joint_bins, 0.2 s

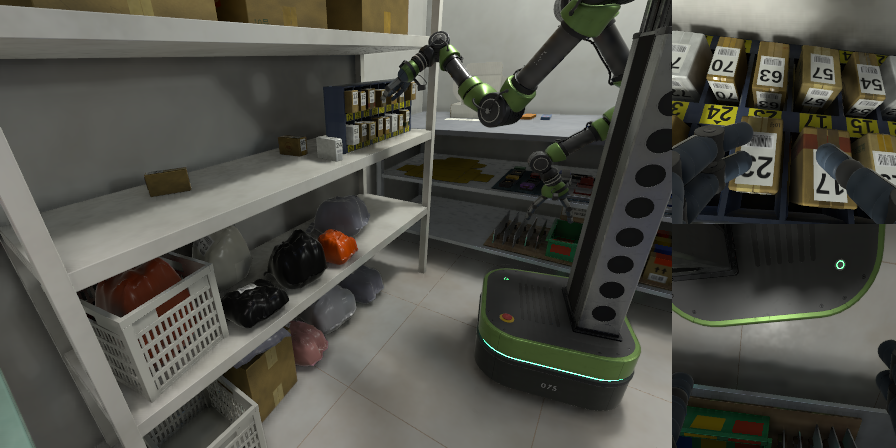R joints -5 -45 100 3 -95 4, 32 -219 525, 0 0 -100, 100 0 0, 126, tips 0 -75 146, 12 74 147, -12 74 147. L joints -39 34 96 -56 -100 -73, 662 -81 1012, 70 -17 -69, 23 97 0, 44, tips 0 31 145, 12 -30 146, -12 -30 147. Torso joints 527. Base. Camera 280 1259 1114, 39 -82 -41, -91 -41 -6

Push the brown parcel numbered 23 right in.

128 128 128 128 128 128 255 128 128 128 128 128 128 128 128 128 130 133 120 130 132 130 89 128 128 128 128 128 128 128 128 128 128 128 128 128
